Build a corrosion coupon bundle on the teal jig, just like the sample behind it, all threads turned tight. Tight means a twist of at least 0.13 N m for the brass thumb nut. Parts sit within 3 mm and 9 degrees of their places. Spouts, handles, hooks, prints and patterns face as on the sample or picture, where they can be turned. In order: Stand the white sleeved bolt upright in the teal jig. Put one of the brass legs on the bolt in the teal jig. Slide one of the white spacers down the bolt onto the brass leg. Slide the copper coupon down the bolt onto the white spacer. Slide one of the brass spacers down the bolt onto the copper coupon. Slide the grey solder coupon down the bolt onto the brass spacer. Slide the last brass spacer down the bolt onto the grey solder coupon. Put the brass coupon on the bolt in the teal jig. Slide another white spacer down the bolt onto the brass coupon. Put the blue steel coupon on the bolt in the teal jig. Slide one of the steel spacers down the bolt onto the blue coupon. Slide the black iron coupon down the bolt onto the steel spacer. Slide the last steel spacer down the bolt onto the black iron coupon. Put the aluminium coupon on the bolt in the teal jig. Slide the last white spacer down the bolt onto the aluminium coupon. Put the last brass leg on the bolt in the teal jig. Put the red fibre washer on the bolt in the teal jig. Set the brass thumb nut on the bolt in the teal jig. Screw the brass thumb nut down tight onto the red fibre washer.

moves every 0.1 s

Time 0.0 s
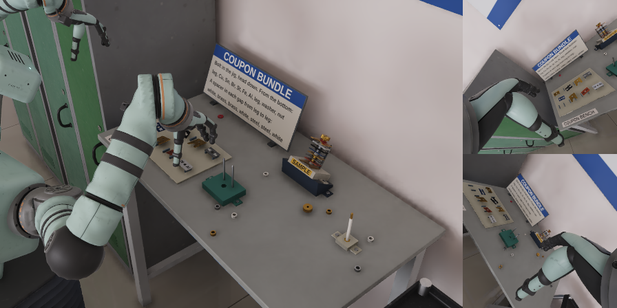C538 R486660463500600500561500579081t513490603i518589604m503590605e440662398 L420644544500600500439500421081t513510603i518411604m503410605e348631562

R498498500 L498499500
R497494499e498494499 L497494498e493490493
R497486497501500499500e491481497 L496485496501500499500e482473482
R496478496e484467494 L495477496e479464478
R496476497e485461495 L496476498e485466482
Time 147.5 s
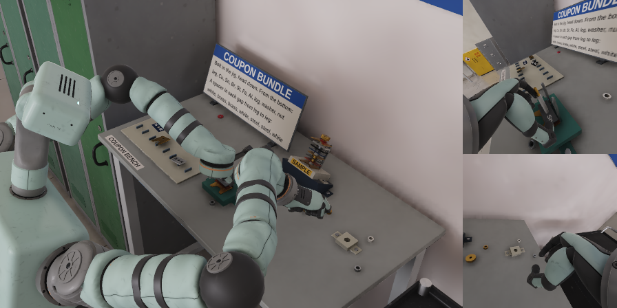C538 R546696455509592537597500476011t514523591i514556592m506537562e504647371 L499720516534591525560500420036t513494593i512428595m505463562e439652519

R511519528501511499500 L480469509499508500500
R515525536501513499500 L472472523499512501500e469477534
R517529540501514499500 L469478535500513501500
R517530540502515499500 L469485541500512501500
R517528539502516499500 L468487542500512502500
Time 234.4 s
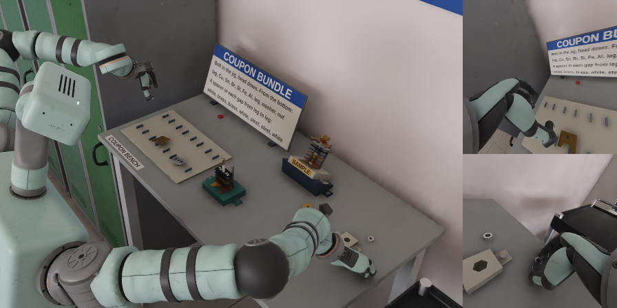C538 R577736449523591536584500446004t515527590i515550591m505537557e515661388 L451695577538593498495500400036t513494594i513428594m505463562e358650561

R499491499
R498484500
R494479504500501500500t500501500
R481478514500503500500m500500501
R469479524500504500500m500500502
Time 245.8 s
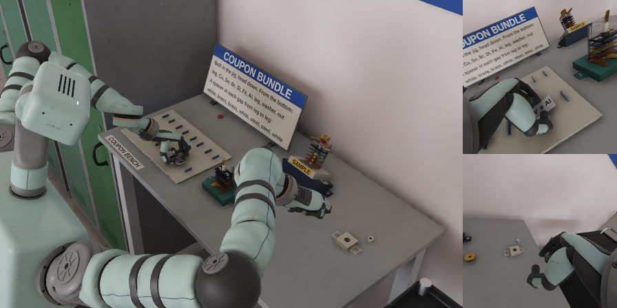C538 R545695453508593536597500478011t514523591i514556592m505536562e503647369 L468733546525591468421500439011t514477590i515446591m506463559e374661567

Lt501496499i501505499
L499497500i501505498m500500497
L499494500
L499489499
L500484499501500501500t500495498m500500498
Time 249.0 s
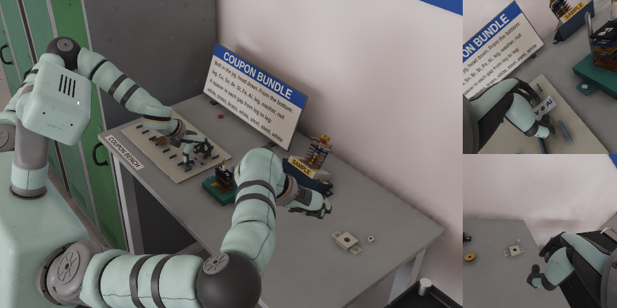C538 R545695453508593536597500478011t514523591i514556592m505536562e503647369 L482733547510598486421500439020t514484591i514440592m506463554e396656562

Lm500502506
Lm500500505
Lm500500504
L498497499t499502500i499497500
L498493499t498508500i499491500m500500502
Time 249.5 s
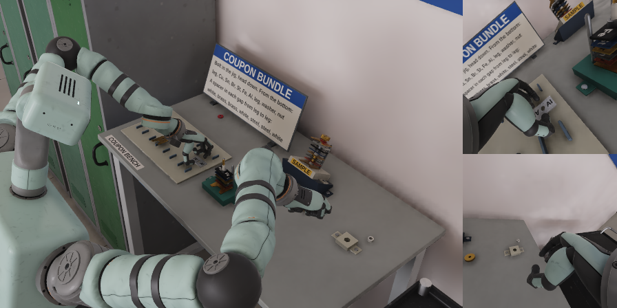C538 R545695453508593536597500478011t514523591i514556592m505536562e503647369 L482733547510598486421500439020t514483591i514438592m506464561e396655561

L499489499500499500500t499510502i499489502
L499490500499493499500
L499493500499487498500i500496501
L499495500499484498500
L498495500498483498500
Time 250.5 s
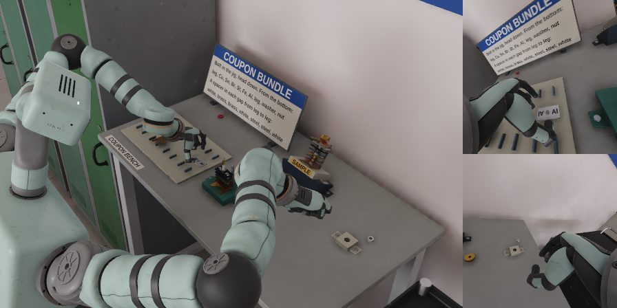C538 R545695453508593536597500478011t514523591i514556592m505536562e503647369 L482728547524596490463500407034t513492593i513429593m506464562e401652558

L497496498499483497500
L497496498500482497500
L497497498500482498500
L497497498500483497500
L497496498500483497500
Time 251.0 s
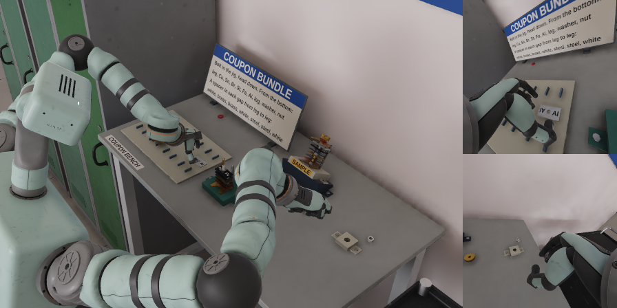C538 R545695453508593536597500478011t514523591i514556592m505536562e503647369 L481727546532595499495500400034t513492593i513429593m506464562e407651555

L497496498500483497500
L497497498500483497500
L497497498500483498500
L497496498500483498500
L497496497501482497500
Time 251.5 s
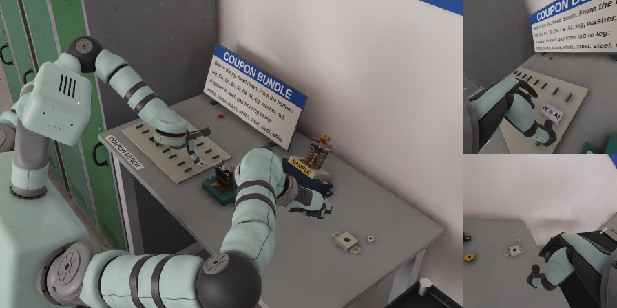C538 R545695453508593536597500478011t514523591i514556592m505536562e503647369 L480725545535593510528500404034t513492593i513429593m506464562e414650550

L497497497501482497500
L497497498501483497500
L497497498502483498500
L498497498502484498500
L498497498501486498500
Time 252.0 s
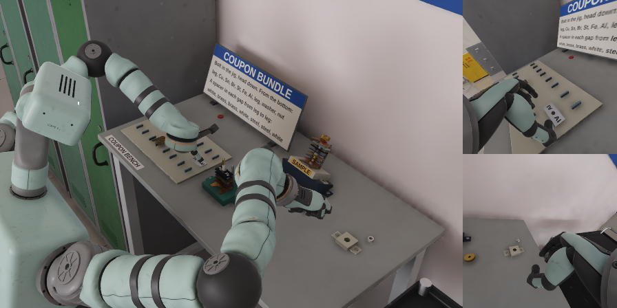C538 R545695453508593536597500478011t514523591i514556592m505536562e503647369 L479724545534591524557500418034t513492593i513429593m506464562e420650545

L498497499501492499500
hold
hold
L498499500
L499500501
L503508504499498500500
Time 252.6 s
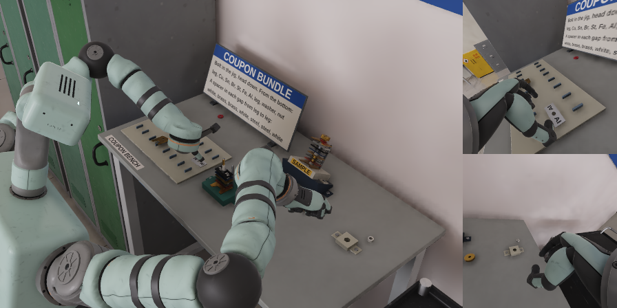C538 R545695453508593536597500478011t514523591i514556592m505536562e503647369 L479725545533591526561500421034t513492593i513429593m506464562e422651544

L507516506499497499500
L507518506500498499500
L505516505
L501513502500499500500
L499508500
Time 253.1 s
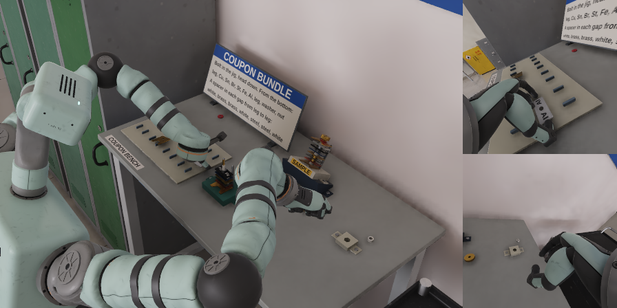C538 R545695453508593536597500478011t514523591i514556592m505536562e503647369 L483733547533591527564500423034t514492592i513429593m506464562e426658544

L498504500
Lt499501500
L499503501t498501500i499500501
hold
Lt498497499i499504499
Lt499495499i500506499
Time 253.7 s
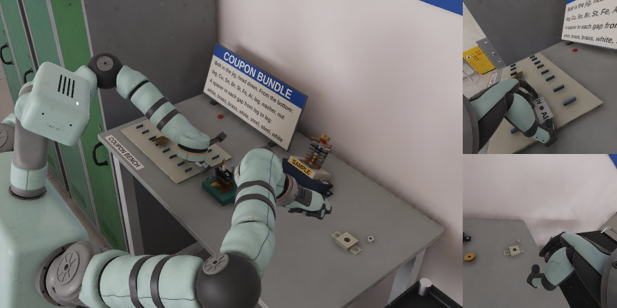C538 R545695453508593536597500478011t514523591i514556592m505536562e503647369 L483734547533591527564500423034t514492592i513429592m506464562e426658544

hold
Lt499496499i500505500
Lt499494499i500505500
Lt498498500i499501500
Lt499496500i500503500m500500499
Li500504500m500500497
hold
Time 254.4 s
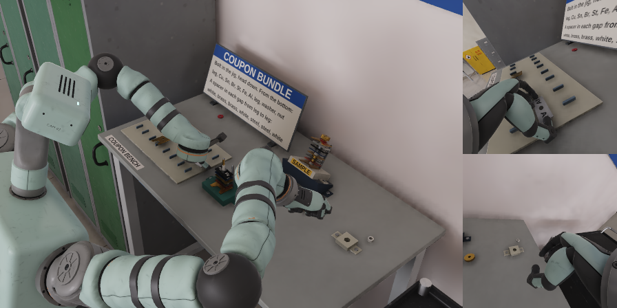C538 R545695453508593536597500478011t514523591i514556592m505536562e503647369 L483734547533591527564500423027t515488591i513434591m506464561e426658544

Lm500500497
Lm500500497
hold
hold
L499497501m500499498
L499492501
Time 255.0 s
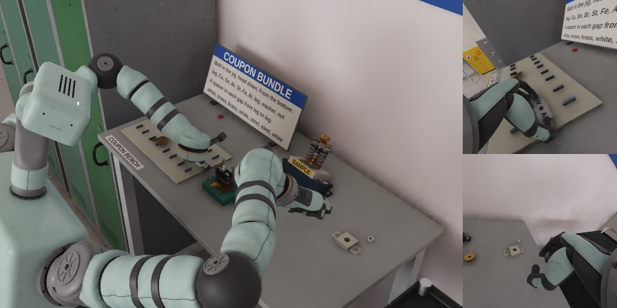C538 R545695453508593536597500478011t514523591i514556592m505536562e503647369 L483733547532591527564500423027t514488591i513434591m506463556e426658544

L498484500t499495499i500505499
L498476498t500494499i501505499m500500499
L502467490500501500500m500500498
L507461481
L511461471500501500500
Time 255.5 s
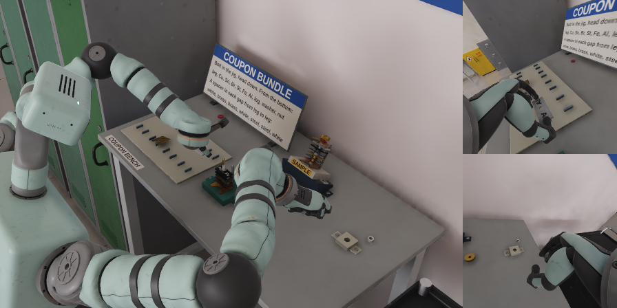C538 R545695453508593536597500478011t514523591i514556592m505536562e503647369 L485718541533591526563500422027t514488591i513434592m506463554e425649540

L514464464500501500500
L516467461500501500500
L516470460500501500500
L514479462500501500500
L512490465500502500500
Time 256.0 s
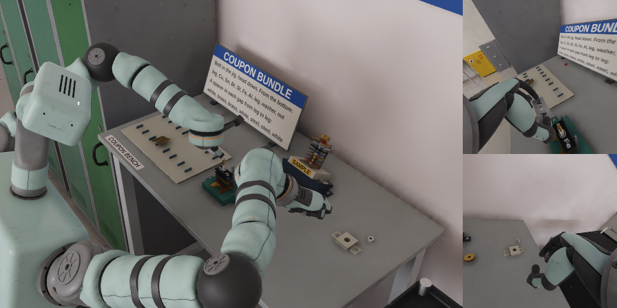C538 R545695453508593536597500478011t514523591i514556592m505536562e503647369 L494703520533591526561500421027t514488591i514434592m506463553e431641523

L509501476
L505508486
L501507494
hold
hold
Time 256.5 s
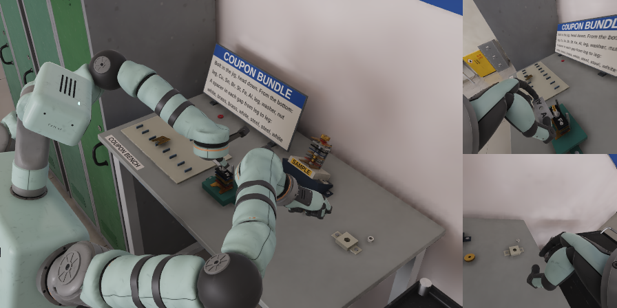C538 R545695453508593536597500478011t514523591i514556592m505536562e503647369 L496706514533591525561500420027t514488591i514434592m506463553e435643517

hold
hold
hold
L499499501
L498499502
hold
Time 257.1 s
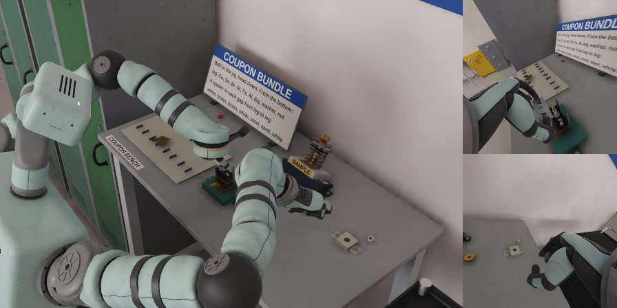C538 R545695453508593536597500478011t514523591i514556592m505536562e503647369 L496706515533591525561500420027t514488591i514434592m506463553e435643517

hold
hold
L504499504501500499500
L510501508501500498500
L509502507501500499500
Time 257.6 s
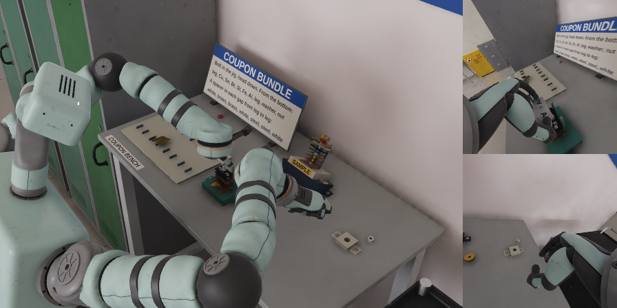C538 R545695453508593536597500478011t514523591i514556592m505536562e503647369 L499707517534590526561500421027t514488591i514434592m506463553e436644517

L506503505501500499500
L502503503t502494499m500499499
L499504501
L498505500
L498506500
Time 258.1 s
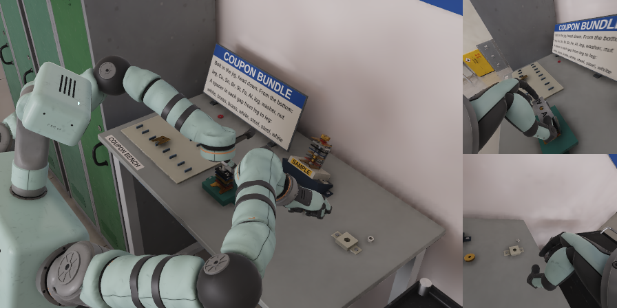C538 R545695453508593536597500478011t514523591i514556592m505536562e503647369 L501710518535590527561500421028t515488591i514434592m506462553e437646517

L498507500
L498508500
L499508500
L499507500
L498506500
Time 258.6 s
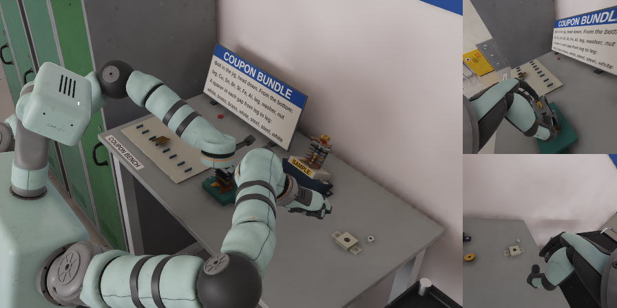C538 R545695453508593536597500478011t514523591i514556592m505536562e503647369 L501714518535590527561500420028t516488591i514434592m506462553e438649518

L498505501
L499503501
hold
hold
hold
Lt499496500i500504499
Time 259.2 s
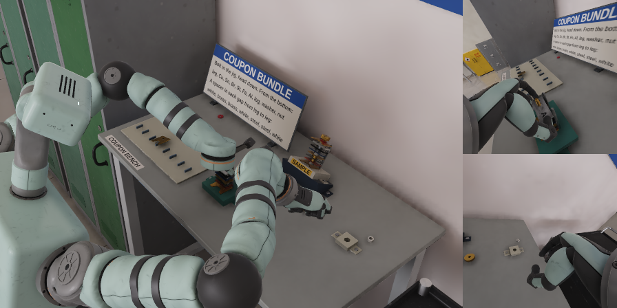C538 R545695453508593536597500478011t514523591i514556592m505536562e503647369 L501716518535590527561500420028t516488591i514434592m506462553e439650518

Lt500499500i500501500
Lt500501500i500499500
Lt499501500i500498500
Lt499502500i500497500
L498498500t500504502i500494503m500501503
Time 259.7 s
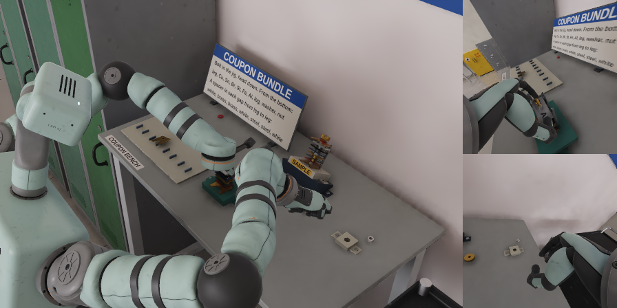C538 R545695453508593536597500478011t514523591i514556592m505536562e503647369 L501716518535590527561500421030t515489591i513432592m506462553e439650518

Lt499505503m500502506
Lm500502506
Lt498502501i499499500m500501506
L499498500m500500504
L499497500m500499503
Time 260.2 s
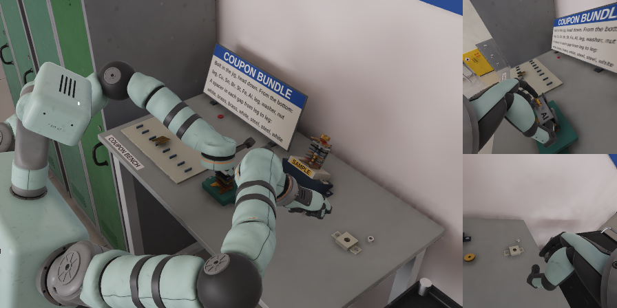C538 R545695453508593536597500478011t514523591i514556592m505536562e503647369 L501716518535590527561500421035t513493594i512428594m506464561e439650518

hold
L498497501
hold
L498498500
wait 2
R507505503500502500500 L497494499
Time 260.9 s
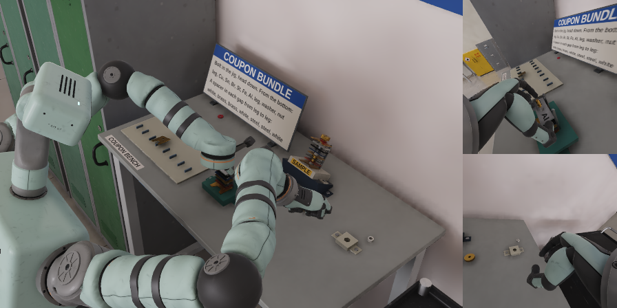C538 R545695453508593536597500478011t514523591i514556592m505536562e503647369 L501715518535590527561500421036t513493594i512428594m506463562e439650518

R518513507501504500500 L495488498
R528520510501507499500 L492481498500502500500e494491503
R535525513501509499500e515503533 L487476501500504500500
R538528514502510499500e516505537 L479479516499508501500
R539528514502510499500 L471485531499511501500
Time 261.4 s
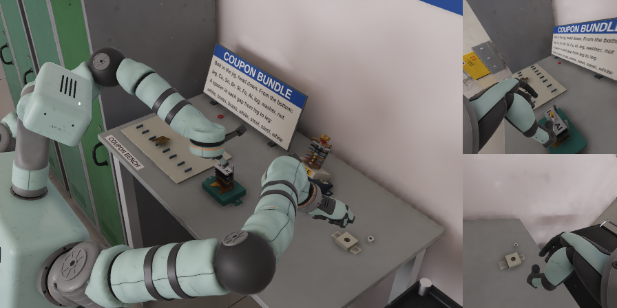C538 R562707459513592536594501465011t514523591i514556592m505536562e509649383 L495706520537590524555500416036t513493594i512428594m506463562e432642523

R539529515502510498500 L468490539499512501500
R539529515502510498500 L468491541499512502500
R535526512501509498500 L469492540500512502500
R530521510501508498500 L470491539500512501500
R522515507502506498500 L469491540500512502500e451503534
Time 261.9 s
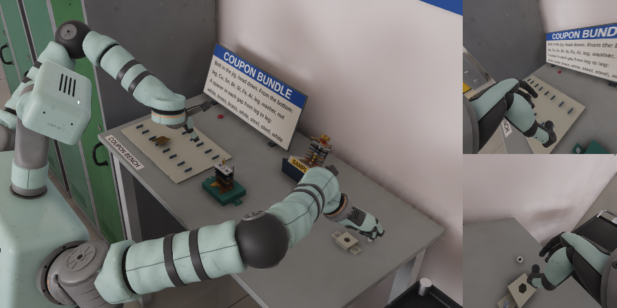C538 R583723466520591535586500449011t514523591i514556592m505536562e516658401 L479702541540591514534500406036t513493594i512428594m506463562e408636544

R514509505501504499500 L468491540500512502500
R506503503 L468491540499512501500
R501499501500501499500 L469491540499512501500
L469491540500511502500
L470491539501511502500
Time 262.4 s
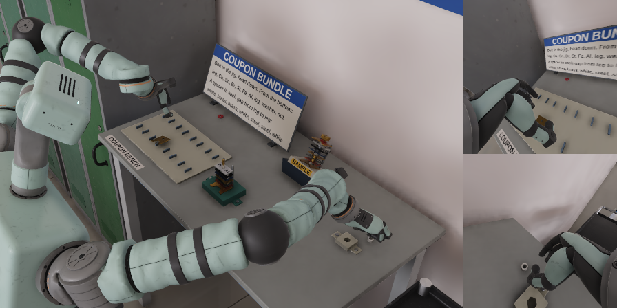C538 R587726468523591535584500446011t514523591i514556592m505536562e517662406 L462698563539592503511499401036t513493594i512428594m506463562e377641558

L474493534500510501500
L478494528500509501500
L484494521501506501500
L489495514501504500500
L494497506500502500500
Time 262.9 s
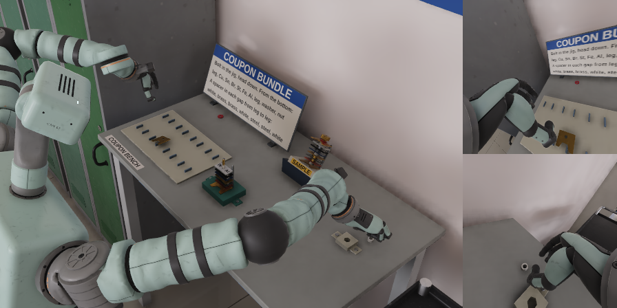C538 R587726468523591535584500446011t514523591i514556592m505536562e517662406 L451695577538593498495500400036t513493594i512428594m506463562e359649560

hold
hold
hold
hold
hold
R498498500 L500498498
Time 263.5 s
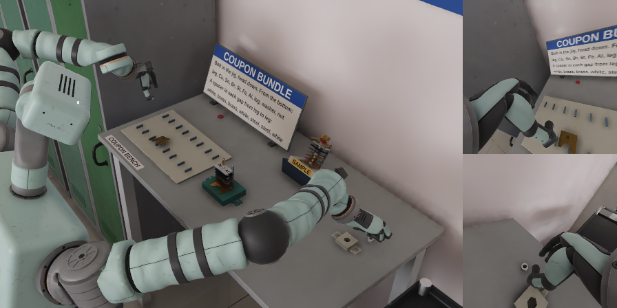C538 R587726468523591535584500446011t514523591i514556592m505536562e517662406 L451695578537593498495500400036t513493594i512428594m506463562e358649560

hold
hold
L499498499
hold
R501503502
R504512506
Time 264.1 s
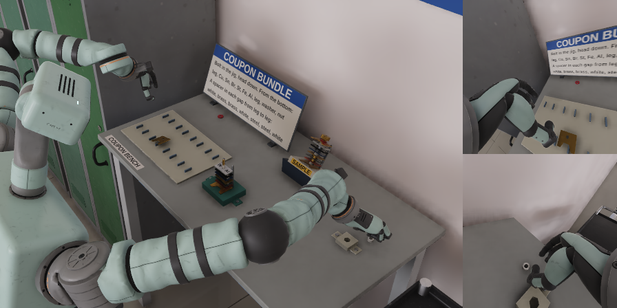C538 R587727469523591535584500446011t514523591i514556592m505536562e517662407 L451695577538593498495500400036t513493594i512428594m506463562e358649560

R505517509
R503518507501500500500
R501514503
R500509500
R499505499
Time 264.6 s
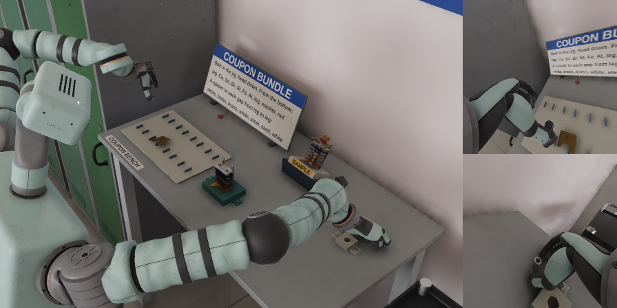C538 R589736471523591536584500446011t514523591i514556592m505536562e518669411 L451695577537593498495500400036t513493594i512428594m506463562e358649560

hold
R499500499
Ri500499500
hold
Rt500504500i500495500
hold
Rt500504500i501495500
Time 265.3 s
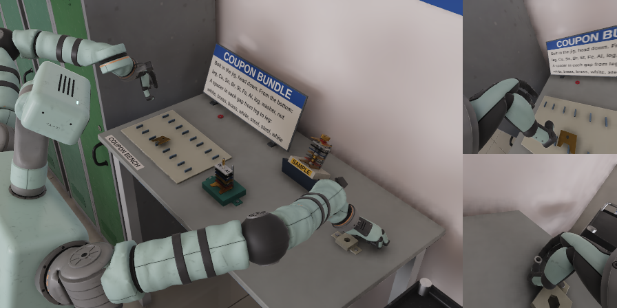C538 R589736471523591536584500446006t515526590i515552591m505536562e518669412 L451695577538593498495500400036t513493594i512428594m506463562e358649560

Ri501495500
Rt500502500
Rt500498500i499500500
Rt500500499i500499499
Rt500502498i500498498m500500497
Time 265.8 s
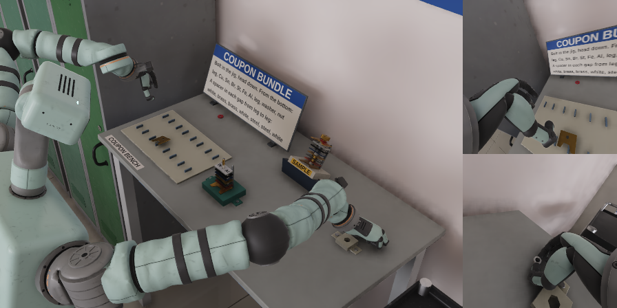C538 R589736471523591536584500446005t515526590i515550591m505536562e518669412 L451695577537593498495500400036t513493594i512428594m506463562e358649560

Rt500502499
Rt500503499i501497499
Rt500502500i500498500m500500497
hold
Rt500501500i500499500
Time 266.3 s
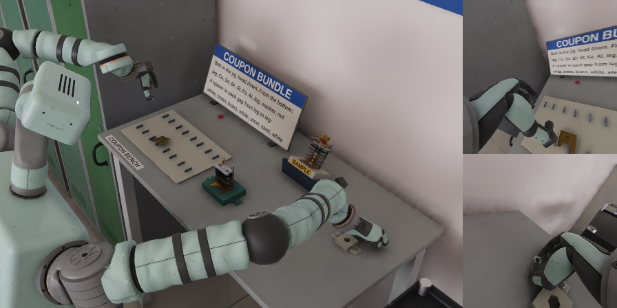C538 R589736471523591536584500446004t515527590i515549591m505536557e518669412 L451695577538593498495500400036t513493594i512428594m506463562e358649560

R499497499m500501499
R499493499
R498487500t500502500i500498500
R497482500500501500500
R487479504500502500500
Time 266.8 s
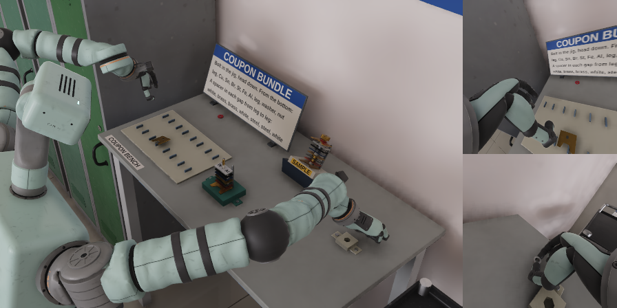C538 R588730472523591535583500445004t515527590i515549592m505537556e517666411 L451695577537593498495500400036t513493594i512428594m506463562e358649560

R472478512500503500500
R460480518500505500500
R455481521500505500500
R454481521499505500500t500503499i501496498
R454482521499505500500
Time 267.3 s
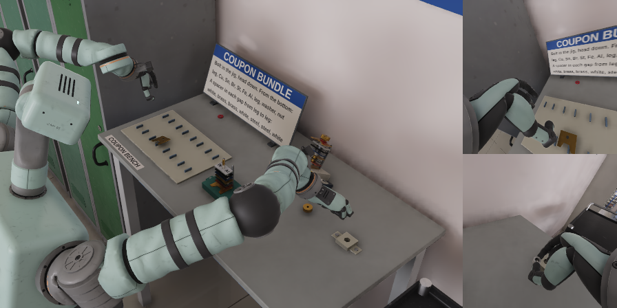C538 R566720482527590533578499438004t515527590i515549592m505537556e513655415 L451695577537593498495500400036t513493594i512428594m506463562e358649560

R453482521500505501500t500504499
R453482521500505501500m500500499
R453482521500505501500i500496498m500500498
R453482521500505500500
R453482521500505500500
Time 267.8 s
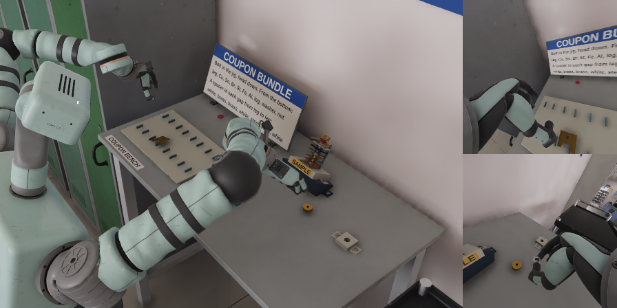C538 R541711494530590531572500431004t515527590i515549592m505537555e506646426 L451695577537593498495500400036t513493594i512428594m506463562e358649560

R454483521500505501500
R454486521500505501500
R453489521500505500500
R452492521500505500500t501503499i501497499
R452496522500504501500m500500501
